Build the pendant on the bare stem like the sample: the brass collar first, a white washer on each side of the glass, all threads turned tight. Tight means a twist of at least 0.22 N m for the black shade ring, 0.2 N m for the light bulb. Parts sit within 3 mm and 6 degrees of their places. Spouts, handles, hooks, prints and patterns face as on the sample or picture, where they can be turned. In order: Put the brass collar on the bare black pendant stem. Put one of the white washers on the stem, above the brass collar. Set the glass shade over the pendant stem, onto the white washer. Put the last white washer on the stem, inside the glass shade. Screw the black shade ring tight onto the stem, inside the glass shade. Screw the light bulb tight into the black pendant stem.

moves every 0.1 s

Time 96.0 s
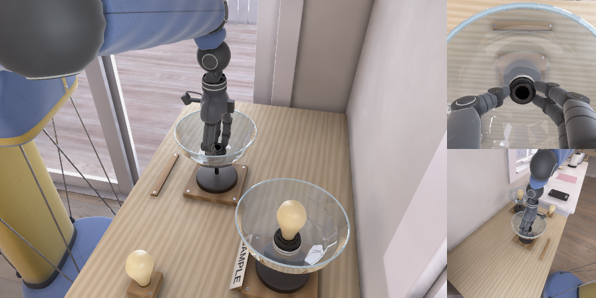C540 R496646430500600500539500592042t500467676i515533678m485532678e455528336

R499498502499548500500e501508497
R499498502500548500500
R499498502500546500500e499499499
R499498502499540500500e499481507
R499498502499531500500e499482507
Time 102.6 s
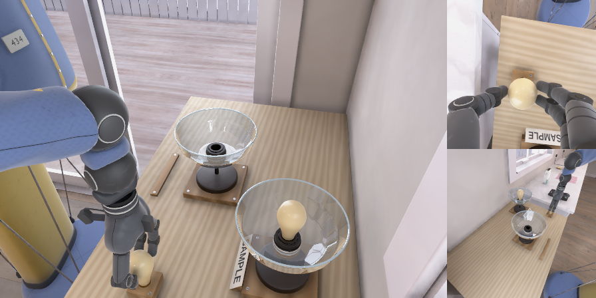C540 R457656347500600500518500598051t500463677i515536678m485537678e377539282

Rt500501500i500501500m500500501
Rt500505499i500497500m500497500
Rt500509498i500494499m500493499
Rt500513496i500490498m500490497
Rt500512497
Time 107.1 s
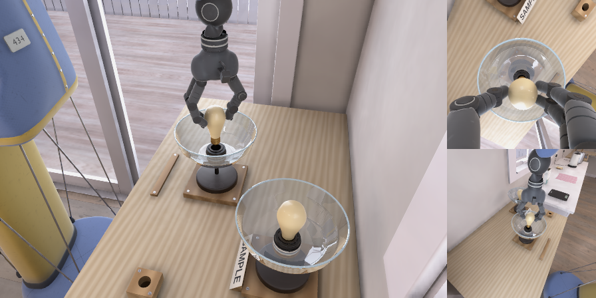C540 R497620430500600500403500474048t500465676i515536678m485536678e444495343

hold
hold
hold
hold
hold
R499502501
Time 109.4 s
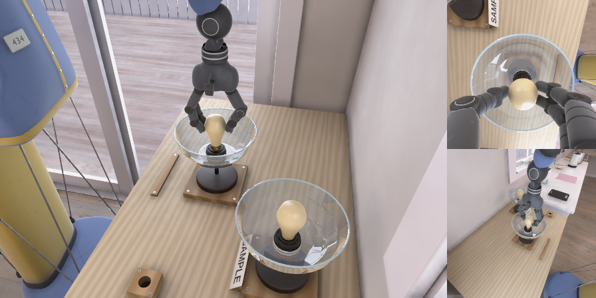C540 R497627430500600500405500532047t500465676i515535678m485536678e447501342

R498500500499548500500
R498501500499549500500e503511495
R498500501499549500500
R498500501500549500500e502511495
R498500501500548500500
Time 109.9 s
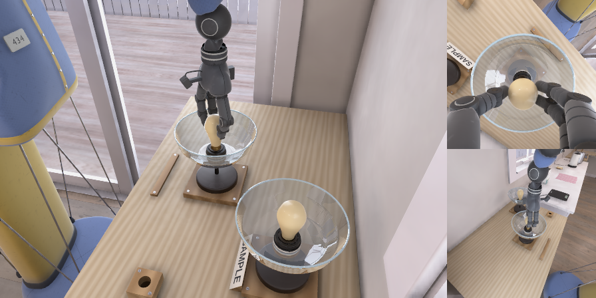C540 R496627430500600500468500595047t500465676i515535678m485536678e448506339

R498500501500549500500e501511494
R498500502499548500500
R498500502499548500500
R498500502500549500500e502510497
R498500502500549500500
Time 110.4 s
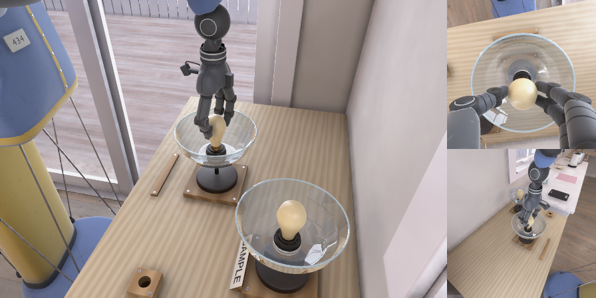C540 R496627430500600500555500583047t500465676i515535678m485535678e449510338

R498500503500548500500
R499500503500549500500e502510497
R499500503499543500500e500497501
R499500503499533500500e499489505
R499500503500521500500
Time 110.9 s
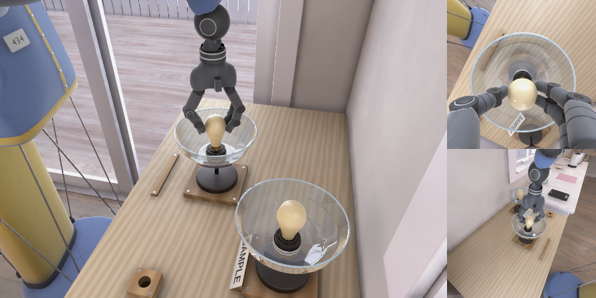C540 R496627430500600500597500523047t500464676i515535678m485535678e449510338

R499500502500509500500
R499500502
hold
Rt500512498i500492499m500491498
R499500502500499500500t500506499i500496499m500496499
R499500502500498500500t500499500i500501500m500500501
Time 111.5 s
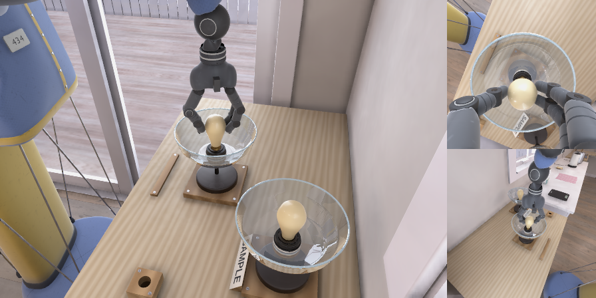C540 R496627430500600500598500519048t500464677i515535678m485535678e449510338

R499500502500496500500t500499500i500502500m500502500
R499500502500493500500t500497500i500503500m500503500e499499499
R499499501500485500500t500497500i500504500m500504500
R498498500500475500500t500497500m500504500
R498498500500465500500t500497500e497496498
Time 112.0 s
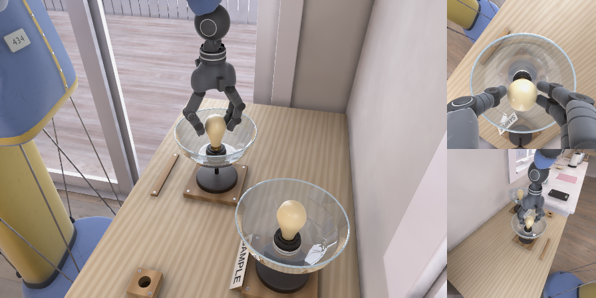C540 R496627430500600500588500548057t500460677i515539678m485539678e449509339

R499499500501457500500e497493501
R500499500500454500500i500501500
R500498500500452500500e498493502
R500498501500451500500
R500498500500452500500e498493502
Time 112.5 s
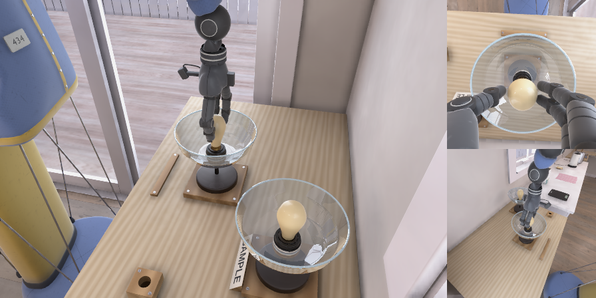C540 R496627430500600500518500598059t500458677i515540678m485540678e448504340

R500499501501452500500
R500498501501452500500e497492503
R500499501500452500500
R500498502500453500500e499492505
R500499502500453500500
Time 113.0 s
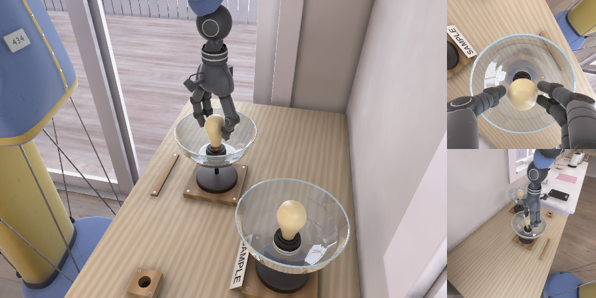C540 R497627430499600500440500580059t500458677i515540678m485540678e447499343

R500498501500453499500e498493504
R500499501501452500500
R499498502501452500500e498492505
R499498503500452500500
R499498503500452500500e499491507
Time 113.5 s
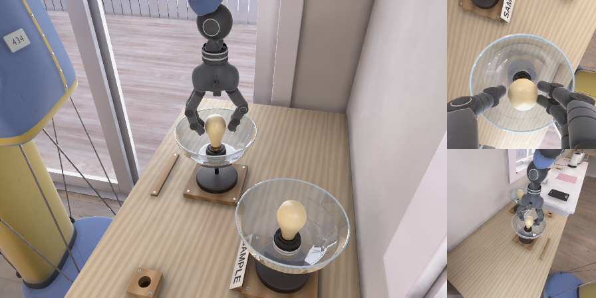C540 R497627430500600500400499493059t500458677i515540678m485540678e446494347

R499499502500453500500
R499499501501452499500e497491505
R498499502501452500500
R498498502500453500500
R499498502500453500500e497492506
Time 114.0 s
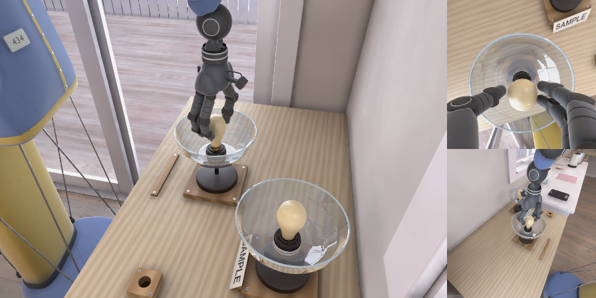C540 R497627431500600500445500417059t500458677i515540678m485540678e445488350

R498498502501452500500
R498499501501452500500e497491506
R498498501500453500500
R498499501500453500500
R498499501501453500500e497492506
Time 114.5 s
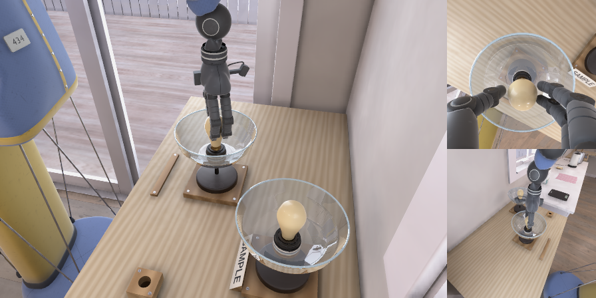C540 R496627431500600500532500405059t500458677i515540678m485540678e443482355

R498498500501455500500e498496504
R498498501500462500500e503513489
R498499500500471500500t500505500i500496501m500495500e508526480
R500499500500481500500
R500499501500489500500t500505500i500496500m500495500
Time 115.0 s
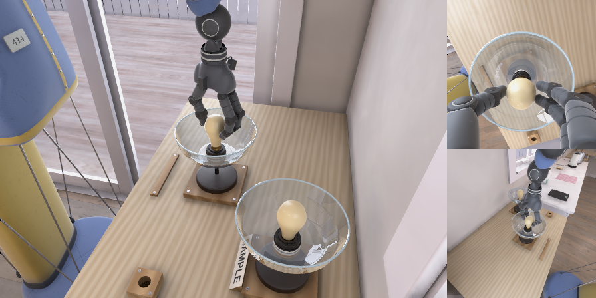C540 R496627430500600500578500438053t500461677i515537678m485537678e444486351

R499498503500494500500t500500499i500495500m500495500
R498498502t500499500i500494500m500494500
R499499501500502499500t500499500m500499500
R499499501500508500500t500503500i500498499m500497499e503511492
R498499501500518500500t500509498i500496498m500494498e507524485
